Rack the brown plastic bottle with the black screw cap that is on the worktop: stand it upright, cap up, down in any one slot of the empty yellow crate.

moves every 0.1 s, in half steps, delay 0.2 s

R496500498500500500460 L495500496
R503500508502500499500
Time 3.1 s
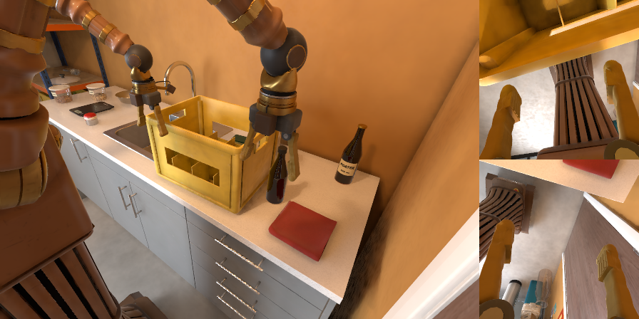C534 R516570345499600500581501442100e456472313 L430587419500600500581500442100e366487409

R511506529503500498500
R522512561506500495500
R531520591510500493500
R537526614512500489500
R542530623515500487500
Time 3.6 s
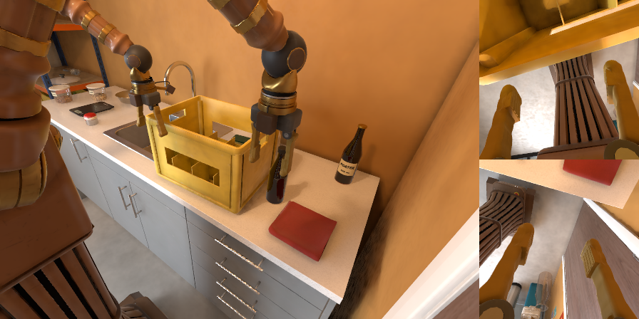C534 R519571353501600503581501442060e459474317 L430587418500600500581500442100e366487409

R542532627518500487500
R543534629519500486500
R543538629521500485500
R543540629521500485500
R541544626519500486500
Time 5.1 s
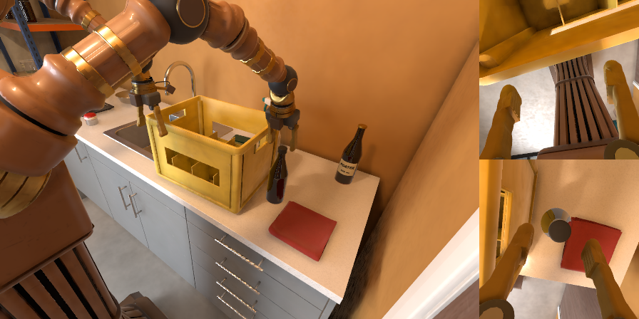C534 R537589405517595525581500442060e472500343 L430587419500600500581500442100e366487409

hold
hold
R497496492
hold
R497496492
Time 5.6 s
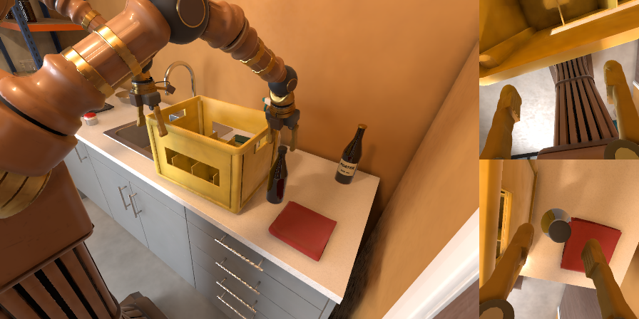C534 R537589405517595525581500442060e472500343 L430587419500600500581500442100e366487409

hold
hold
R499512498
R502528503500500497500
R506546508
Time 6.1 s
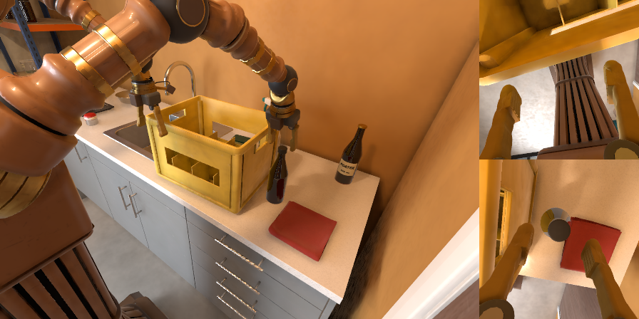C534 R537589404517595525581500442060e472500343 L430587419500600500581500442100e366487409

R508552511
R507548510
R505538506
R501522502
R499510498
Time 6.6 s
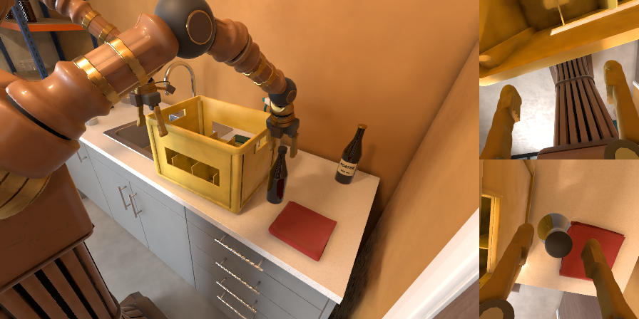C534 R539598407518595525581500442060e475507346 L430587419500600500581500442100e366487409

hold
R496500495500502500460
R496498495500502500460
R496498495500500500460
R496498495502500499460
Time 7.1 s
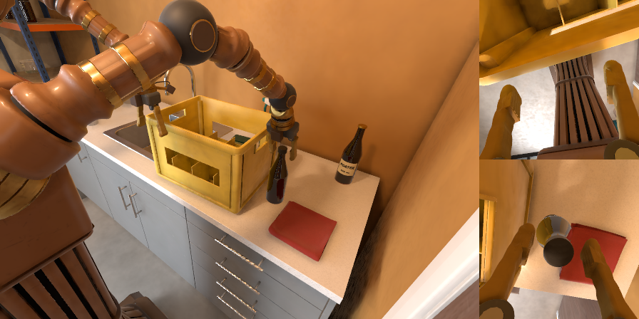C534 R539599407518595525581500441043e475508347 L430587419500600500581500442100e366487409

R495498494502500499474
hold
R497498492500500500500
hold
R496498495
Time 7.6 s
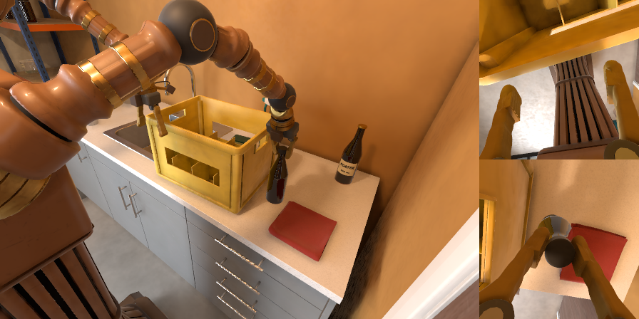C534 R539599407519595525581500441025e475508347 L430587419500600500581500442100e366487409

R496498495
hold
hold
R496472495
R495444494
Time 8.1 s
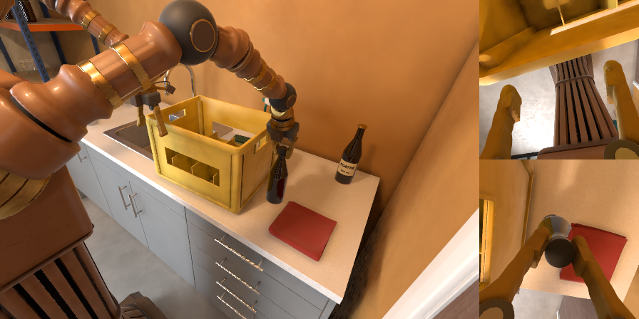C534 R539599407518595525581500442025e475508347 L430587419500600500581500442100e366487409

R493402493
R487374489
R485356486
R483348483
R482346481
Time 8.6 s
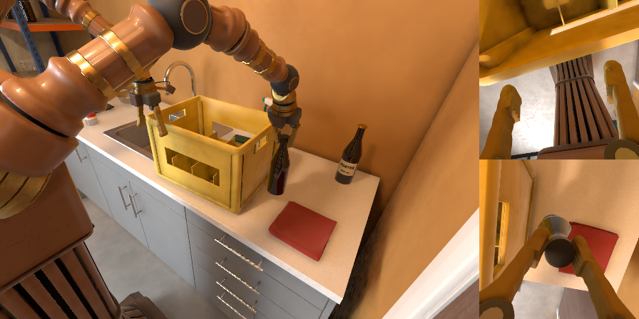C534 R538583407519595525581500442025e471499344 L430587419499600500581500442100e366487409

R480344482
R480344482
R480346482
R478346484
R472350485
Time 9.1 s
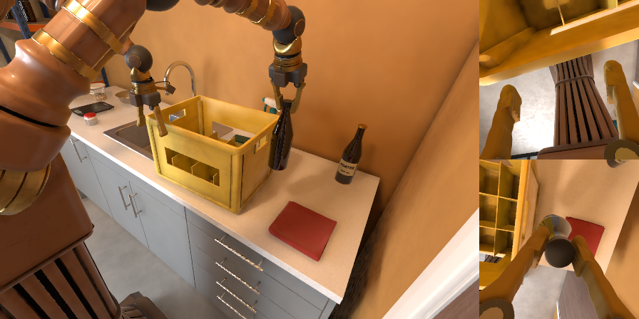C534 R535553404519595525581500441025e465488338 L430587419499600500581500442100e366487409

R459358495498500501500
R446370504
R428400520
R414432537
R398470556
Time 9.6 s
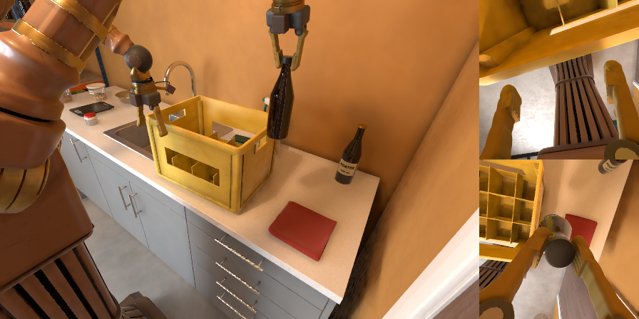C534 R529526405519595525581499441025e460483337 L430587418500600500581500442100e366487409

R387500572
R379520582
R377528586
R377532586
R379532582
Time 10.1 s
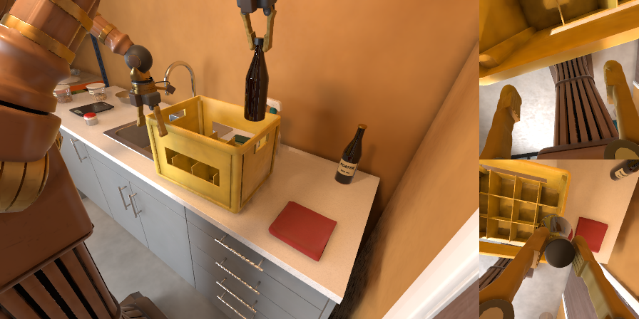C534 R510523420519595524581499441025e449482344 L430587419499600500581500442100e366487409

R394530569
R414524552
R444518528
hold
hold
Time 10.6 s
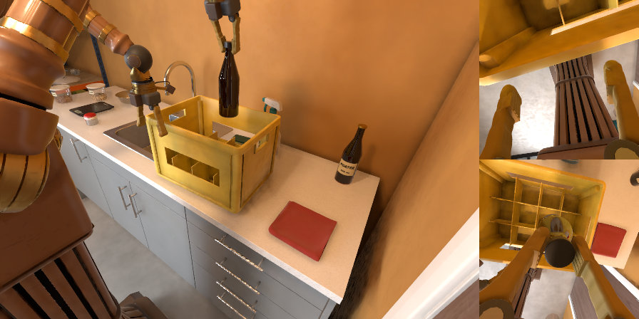C534 R492527434519595525581499441025e439485352 L430587419500600500581500442100e366487409

hold
hold
R494526492
R496550495500500500500e524548540
R498586497
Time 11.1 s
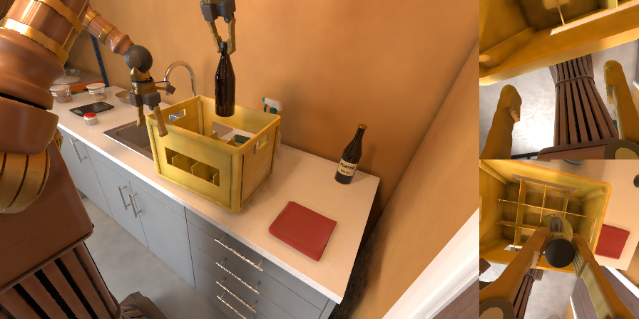C534 R490527435518595525581500441025e439485352 L430587419500600500581500442100e366487409

R500614497
R500632497
R499638496
R499642496
R496644495
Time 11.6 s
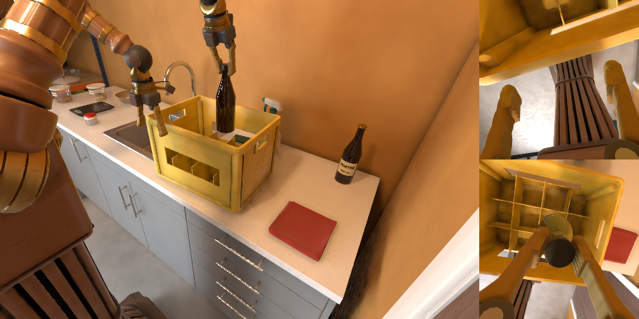C534 R491548436518595525581500441025e437486354 L430587419500600500581500442100e366487409

R496644495
R496644495
R496642495
R496636495
R495618494
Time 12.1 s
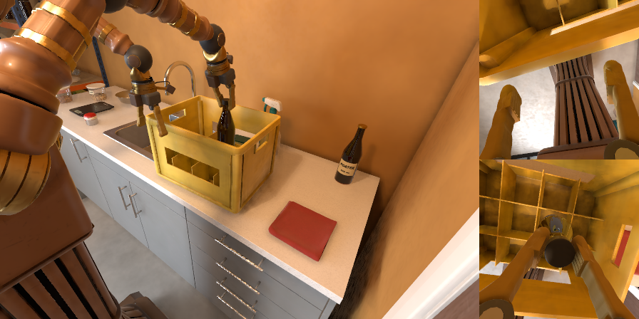C534 R491576436518595525581500442025e439493360 L430587419500600500581500442100e366487409

R495594494
R495568494
R496546495
R496526495
R496512495
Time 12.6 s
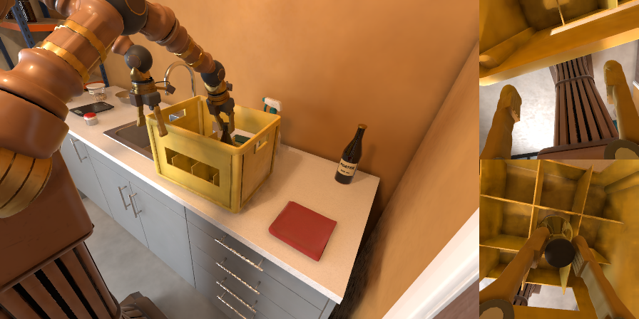C534 R491595436518595525581500442025e442501364 L430587419500600500581500442100e366487409

hold
hold
hold
hold
R498500497500500500531
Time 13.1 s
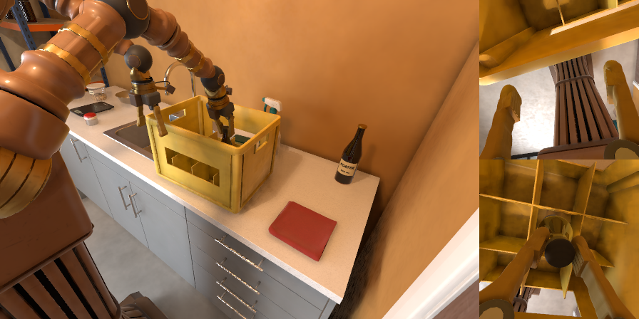C534 R491596436519595525581499442025e443501365 L430587419500600500581500442100e366487409

hold
hold
hold
hold
hold
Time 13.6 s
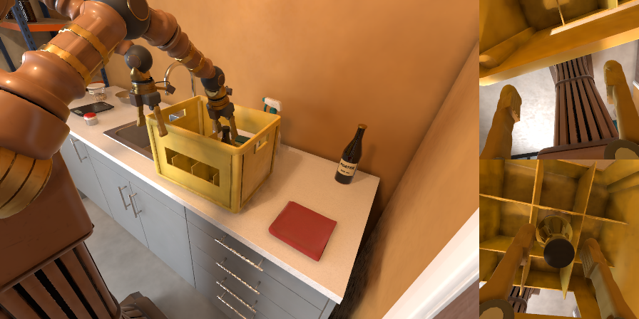C534 R491597436519595525581499442056e443502365 L430587419500600500581500442100e366487409

R496486495501500502540
R496470495501500502540
R496442495500500500540
R496416495500500500532
R496394495
